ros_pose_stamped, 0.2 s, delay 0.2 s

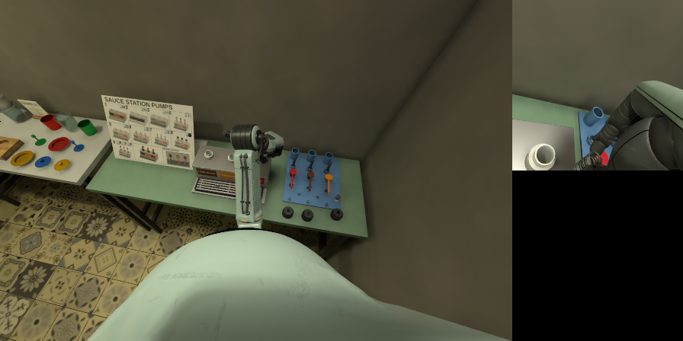R 592 -121 192, 0 -1 -100, 66 -75 1, 4, tips 20 40 148, 21 74 150, 8 53 78, -13 51 69. Base. Head -8 56. Camera 100 -10 845, 55 -8 -83, -14 -99 0
pose: {position: {x: 0.5923, y: -0.1205, z: 0.1917}, orientation: {x: 0.935, y: 0.355, z: 0.000, w: 0.005}}
gripper: {position: 0.0043}
thumb: {thumb_x: 0.0196, thumb_y: 0.0401, thumb_z: 0.1483}
index: {index_x: 0.0210, index_y: 0.0735, index_z: 0.1498}
middle: {middle_x: 0.0083, middle_y: 0.0535, middle_z: 0.0776}
ring: {ring_x: -0.0133, ring_y: 0.0505, ring_z: 0.0687}
base: {forward: 0.0000, left: 0.0000, turn_left: 0.000}
head: {pan: -0.141, tilt: 0.977}

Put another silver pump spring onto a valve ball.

pose: {position: {x: 0.6358, y: -0.0367, z: 0.1932}, orientation: {x: 0.935, y: 0.355, z: -0.001, w: 0.000}}
gripper: {position: 0.0000}
thumb: {thumb_x: 0.0203, thumb_y: 0.0452, thumb_z: 0.1470}
index: {index_x: 0.0222, index_y: 0.0684, index_z: 0.1480}
middle: {middle_x: 0.0083, middle_y: 0.0535, middle_z: 0.0775}
ring: {ring_x: -0.0133, ring_y: 0.0506, ring_z: 0.0686}
base: {forward: 0.0001, left: 0.0000, turn_left: 0.000}
